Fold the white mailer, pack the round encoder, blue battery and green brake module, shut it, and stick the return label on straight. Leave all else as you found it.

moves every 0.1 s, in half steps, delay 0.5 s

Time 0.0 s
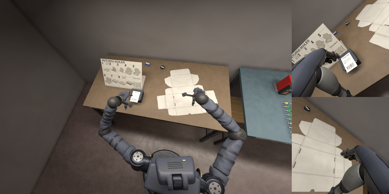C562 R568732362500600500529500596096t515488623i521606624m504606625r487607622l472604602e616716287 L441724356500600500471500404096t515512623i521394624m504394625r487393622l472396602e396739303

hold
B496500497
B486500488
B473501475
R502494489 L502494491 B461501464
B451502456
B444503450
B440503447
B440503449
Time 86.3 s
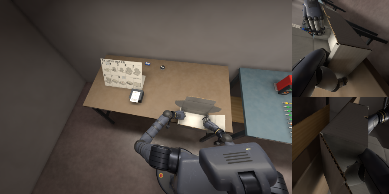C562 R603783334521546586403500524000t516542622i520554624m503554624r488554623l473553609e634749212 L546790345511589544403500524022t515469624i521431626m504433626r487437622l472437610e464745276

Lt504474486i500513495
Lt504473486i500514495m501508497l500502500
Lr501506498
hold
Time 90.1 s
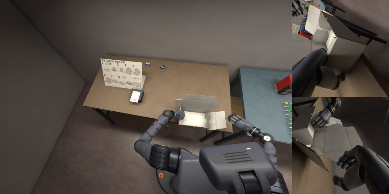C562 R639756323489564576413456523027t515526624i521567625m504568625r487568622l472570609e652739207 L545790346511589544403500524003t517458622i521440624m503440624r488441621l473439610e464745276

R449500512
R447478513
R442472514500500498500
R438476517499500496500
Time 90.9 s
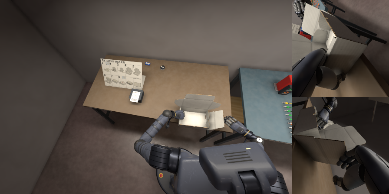C562 R632769325480558579421443522027t515526624i521567625m504568625r487568622l472570609e639747210 L545790346511589544403500524003t516458622i521440624m504440624r487441621l473439610e464745276

R444506515493500477500
R449506512493500473500
R455506509492500469500
R459510508492500469500
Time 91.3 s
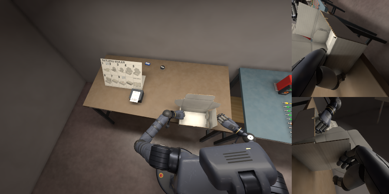C562 R618767329484561578417449523027t515526624i521567625m504568625r487568622l472570609e638747210 L545790346511589544403500524003t516458622i521440624m504440624r487441621l473439610e464745276

R467518509492500469500i501505501
R475528507490498469500i501508502
R486540503491498473500i502510503 Lt500474486m501510495
R496548501491500477500i502510503
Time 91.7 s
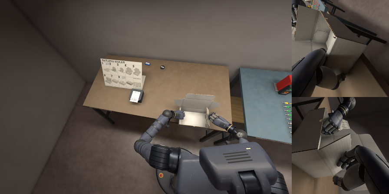C562 R607768332496567574409466525025t515526624i520564625m504568625r487568622l472570609e638748214 L545790346510589544403499524003t516458622i521440624m504440624r488441621l473439610e464745276

R502554498495500485500
R507554496496500493500t500498500i501505500m500502500r500502500l500502500e491502496
R507544495491500504500i501501499e498502502
R501530496483498516500i500499499e509500515
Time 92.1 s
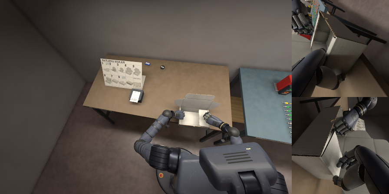C562 R601772334512570570404490526025t515526624i520564624m504568625r487568622l472570609e634751219 L544790346510589544403499524003t516458622i521440624m504440624r488441621l473439610e464745276

R499522496477498517500i500497499
R497518495474500513500i500496500
R495520493472500504500t501504500i499497500m500499500r500496500l500496500
R495520493472498493500t501511498i499494499m500497499
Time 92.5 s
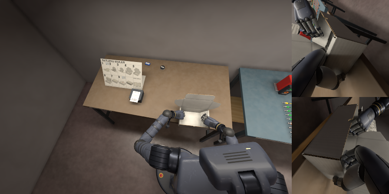C562 R601782334518571568404499526032t515525624i522574626m504570625r487569622l472571609e631752220 L545790346510589544403500524003t516458622i521440624m504440624r488441621l473439610e464745276

R497514496482498491500t503523493i499489497m501493498r500497500
R502508498491500498500t505534487i499483495m501490497r500495499
R502504498t506534486i500484495m501490497r501494498
R502504498t506533486i500484495m500490497r501494498l500499500
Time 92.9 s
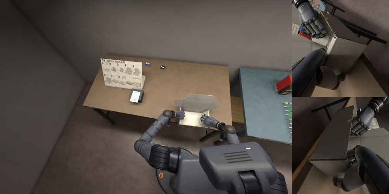C562 R600787332509583554404493527033t514524624i522573626m504570625r487570622l472571609e633752224 L545790346510589544403500524003t516458622i521440624m504440624r488441621l473439610e464745276

R502504498498500500500t505532486i500484495m500490497r501494498l500497500
R500502498m500490497l500496500
R496500499t504525488m500492498r500495499l501496500
Rt504525488i499490497m500492498l501497500
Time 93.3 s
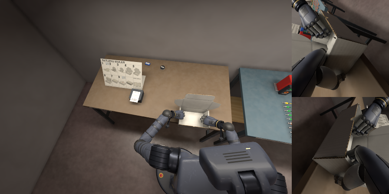C562 R601789331512589545404500526020t514531623i521567624m504567624r487565621l472568609e633752229 L544790346510589544403499524003t516458622i521440624m504440624r488441621l473439610e463745276

Rt504526488l500498500
Rt505527487i499489497m501491497r500494498l500498500
Rt505528486i500488496l500497500
Rm501490496
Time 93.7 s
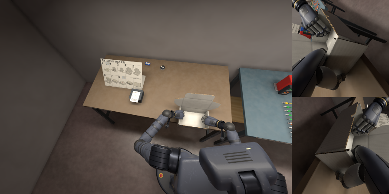C562 R602790331513589544404501527004t515540621i521559622m504560623r488562620l472564609e634751229 L544790346510589544403499524003t516459622i521440624m504441623r488441621l473439610e463745276

Rt504526487i500490496m500491496l500497499 L508498498t499476488i500512495r500502500
R504492509500504502500t503521491i499494498m500493498r501495499 L515488515500506500500t498481491i500509497m500507496
R510482518500510502500t503518493i499496499m500495498r501496499 L525480532500510500500t498485494i500507498r500501500
R507482517t502516494i499497499l500499500 L520484527t497487495i500506499m500506497r500502500
Rt502515495i500498499m500496498 L510494508498502498500t497489495i500505498m501505497
R496494503502502500500t502513495r500497499 L504498497t497489496i500504499m501505498r500501500
Rt502512496m500497499 Lt498489496i500503499m501504498r500499500
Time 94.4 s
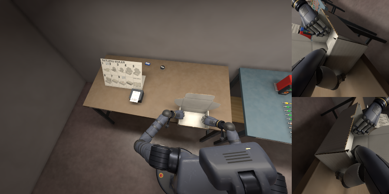C562 R602789331512589544404501526004t515539622i521557623m505559624r488560620l472561609e634751229 L544790346510589544403499524004t516459622i521440624m504441623r487441621l473439610e463745276

R496496501t501512496i500499500 Lt498490496
Rt501511496 Lt498489496m500505498r500502499l500502500
Rt501513496i500498500m500496499 Lr501503499 B506500500
Rt501512496 Lt499489496 B517500500
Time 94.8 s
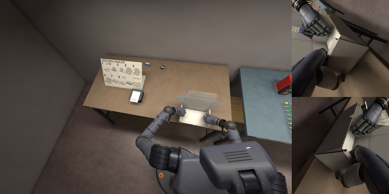C562 R604787333514589542405500530005t515538623i521558624m504559624r488560621l472560609e634751231 L547787352512589543404499528005t515460623i521441624m504441623r487441622l473439610e466744282

Rm500495498 Lm500504498 B529500500
Rt501513496 B540500500
B550500501
B557500501
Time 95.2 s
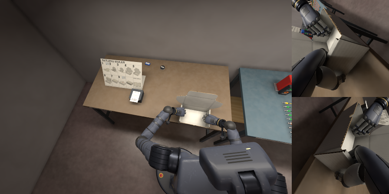C562 R604787333515589542405501531006t515538623i521559624m504559624r488560621l473560609e634752231 L547787351512589543404500528005t514461623i521441624m505441623r487441622l473440610e466744282

Lt500489496 B561500500
B562500500
B561500501
B558500501
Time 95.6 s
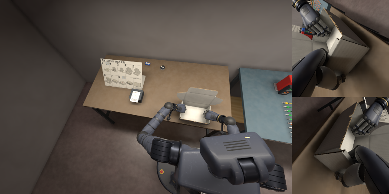C562 R607787344515589543405501531006t515538623i521558624m504559625r488559621l473560609e636752242 L550787362512589543404500528005t514461623i521441624m504441623r488442622l473441610e469744294

B552500500
B543500500
B532500500
Lt500489496 B521500500
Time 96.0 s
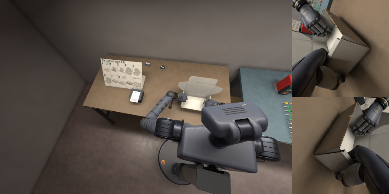C562 R613787370515589542405501531006t515538624i521558624m504559625r488559621l473560609e642752268 L556787388512589543404500528005t515461623i521441624m504441623r488442622l473441610e475744319

Lm500504499
Lt501488496
hold
Rt500513495
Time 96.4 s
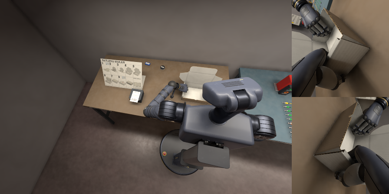C562 R618788393514590542405501531006t515538624i521558624m504559625r488559621l473560609e648752291 L561787412512590543404500528005t515461623i521441624m504441623r488442622l473441610e480744342

Lr500501500
hold
Ri500499500
Lr500502499
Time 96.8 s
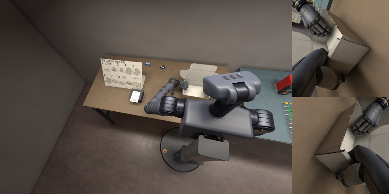C562 R619787398514589542405501531006t515538624i521558624m504559625r488559621l473560609e649752296 L562787416512589543404500528005t515461623i521441624m504442624r488442622l473441610e481744347

hold
Lt501488496
R500502500500500500500 L500502500500500500500
R500510500 L500512500
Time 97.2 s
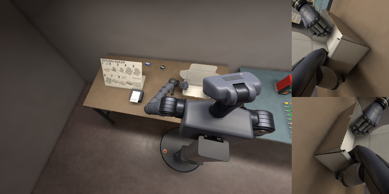C562 R619787398515589542405501531006t515538623i521558624m504559625r488560621l473560609e649752296 L562787416512589543404500528005t515461623i521441624m504442624r488442622l473441610e481744347

R500518500t501509497m500496499r500498499 L500520498i500504499m500505498l500501500
R500512500t500503499i500499500m500499500r500499500 L502514500504494497500
R500504500t500499500i500501500m500501500r500501500l500501500 L502506500507492496500t501488496
Rt500498500i500502500m500502500r500502500l500502500 L502502500505494497500
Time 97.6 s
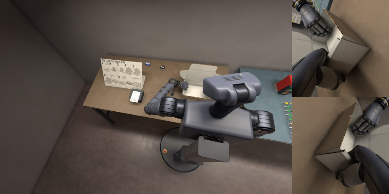C562 R619787398515589543405501531006t514538623i521558625m504559625r488560621l473560609e649752296 L562787416512589543404500528005t515461623i521441624m504442624r488442622l473441610e481744347

R500504502t500497500i500504500m500503500r500503500l500503500
R504502507502498500500t501496500i500504500m500504500r500504500l500504500
R505500513504494499500i500502500m500502500r500502500
R506500521506490501500t501497500m500502500l500504500
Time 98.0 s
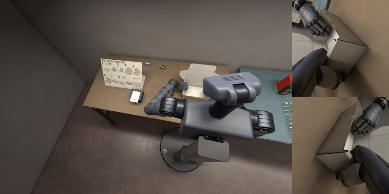C562 R619789398515589543405501530006t514538623i521559625m504559625r488560621l472560609e649752296 L562790416512589544404500527005t515461623i521441624m504441624r488442622l473442610e482745346

R507500525506490501500t500502501i500498501m500496500r500497501l500495500 L500500502502500500500
R505500517510494498500i500497501 L500500502508500498500
R501502504514498497500i500496500m500495500r500496500 L500502500512500498500
R499504496515500495500t500504500i500494500m500495500r500495500l500494500 L498504498516500497500
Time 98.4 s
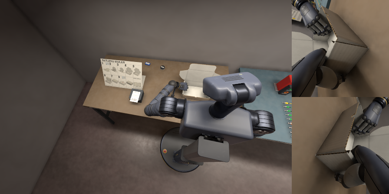C562 R619790398514589543405501530013t514534623i521562625m504562625r488563621l472563609e649752296 L563790416512588547403500524005t515461623i521441624m504441624r488441622l473441610e482745344

R499506496515500495500t500505500i500494500m500495500r500495500l500494500 L498506498517500495500
R500512498516500497500t500501500i500494500m501500500r500495500l500494500 L498514500517500495500
R502522500516500497500i500493499r500494500l501499500 L498524502518500496500t501487495i500503499r500502499
R502534498515500495500t501507498i500497499m500498499l501498499 L498536500520500496500i499505498m501502499
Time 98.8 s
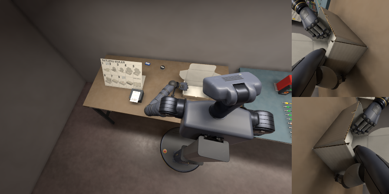C562 R620790403512586549403500524012t515534624i521561626m504561625r488562622l472561609e651751299 L563790416512586549403500525005t515461623i521441624m504441624r488441622l473441610e481745343

R503544495515500493500t501514496i499494498m500495499r500497499l501497499 L496546501522502496500r500502499
R505546495t502521493i499492496m500494498r500496498l500498499e491504475 L496548499
R505546495509496496500t502521492r500495498e495504476
Rm500496498r501496498 L496548499
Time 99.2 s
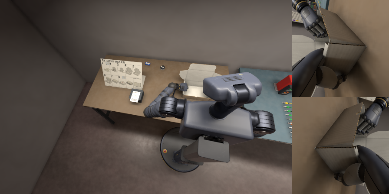C562 R620790403514580559403499524007t515535625i521556626m504557626r488557622l472556610e650751294 L563789417514581557403501524005t517461624i522441624m504442624r488442622l473442610e480746340

Rt502520493 L496548499516506497500
hold
hold
R505542497510494498500t502515495i500494498m500497499r500497499l500499500 L496544499512508500500t499490496i500504499m500502499r500502499
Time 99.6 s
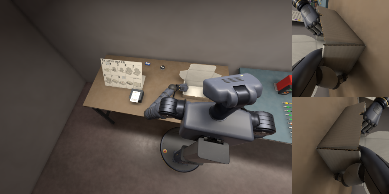C562 R620790403517577562403500526005t515534625i521554626m504555625r487555623l472555609e648751293 L563790417514577562402501521005t519461623i521442624m505441624r487441622l473441610e481746338

R505540497506494499500t501505499i500498500m500499500r500499500 L496542499510506500500t500497499i500501500m500501500r500501500
R505534497504494499500t500499500i500501500m500501500r500501500l500501500 L498538500508504498500t500501500i500499500m500499500r500499500l500499500
R505530497502494500500t500498500i500503500m500502500r500502500l500502500 L498532500506504499500t500502500i500498500m500498500r500498500l500497500
R505522497500494500500t500497500i500504500m500504500r500504500l500503500 L496524501506504499500t501503500i500497500m500496500r500496500
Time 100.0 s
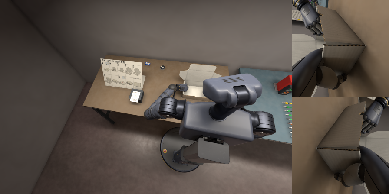C562 R620790403517577562403500526005t515535625i521554625m504555625r488555622l472555609e648752293 L563790417514578562402501521005t519461623i521441624m505441624r487441622l473441610e481747338

R505514497498494502500t500496500i501506501m500505500r500505500l500505500 L496516501504504499500t501504500i500496500m500495500r500495500l500495500
R506504499498494502500t501490499i501516500m500512500r500511499l501510500 L498506502502502502500t499510501i500493501m500493501r500491500l500489500
R506490499496496503500t501493499i501518500r500511499l500512500 L498492502500502500500t497510501
R504464497493496504500i501518500l500510500 L502466498496502499500i500496501m500496501e497496505
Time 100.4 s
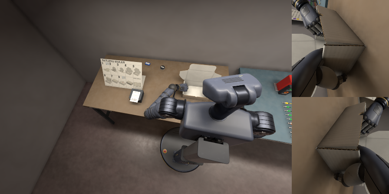C562 R620790403516578561403501525006t514534625i520554625m504556625r487556623l472555609e649752294 L563790417513579560402500521007t518462623i521441624m505440624r487440622l473441610e481747338

R499438494489498504500t500499500i500505500 L502440491490502502500t498504500i500498500l500498499e498494513
R496418482483500505500i500497500 L501422484484500503500
R497408476479502506500t500495500i500500501m500506500r500505500l500506500 L492412479482498504500t499503500i500497500m500497500r500498500l500498500
R500414480480514510500t500492500i500505500m500509500r500508500l500509500e505496524 L473408479482488500500t499511500i500488500m500489500r500490500l500489500
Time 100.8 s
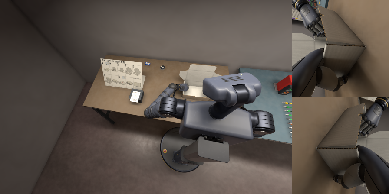C562 R620790403515580558403501523017t514528625i520559625m504562625r487562622l472561609e650751295 L563790417512581557402500521017t518467624i521436624m504435625r487434622l473434610e481747339

R505422485482530512500i500506500e487502519 L453412481481474498500t499519500i500481500m500483500r501486501l500482500
R513426485482542514500e482504514 L432428497482460493500t500517500i500483500m500484500r501486500l500484499
R524430487485550515500e482506512 L416446521484450491500t500511500r500489500
R536438487485554517500e484506513 L418462551484448491500r500494499
